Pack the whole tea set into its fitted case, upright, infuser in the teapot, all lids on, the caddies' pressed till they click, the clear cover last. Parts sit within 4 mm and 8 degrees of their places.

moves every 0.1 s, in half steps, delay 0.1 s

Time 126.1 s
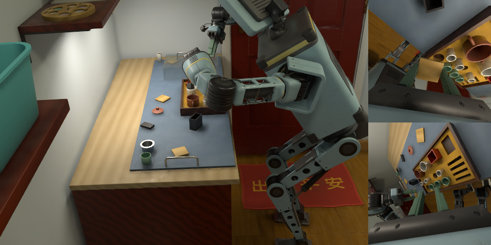C531 R519682709471574439532567567027e584661798 L520701647538590524446501584055e519656561

R498508488 L488472638521454484500
L487472636522454485500
R500500500 L487476620521460488500
L486480597517468490500e491498544
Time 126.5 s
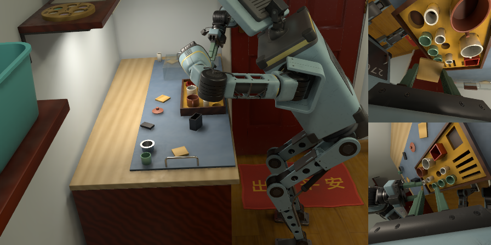C531 R519684703470571436531571564027e582661798 L518694680538578550420501560055e513655576

L488486569513476495500e495492532
L491492544510484497500e497496520
L493496520506492499500
L496500505
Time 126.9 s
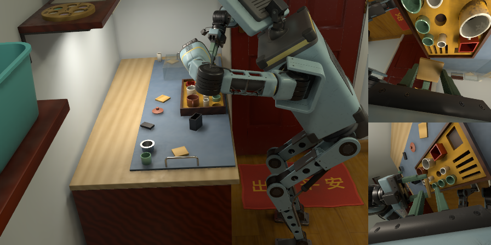C531 R519684704470571436531571564027e582661798 L516691696532571563410501544055e512654585

hold
L500500500
hold
hold
R492508491
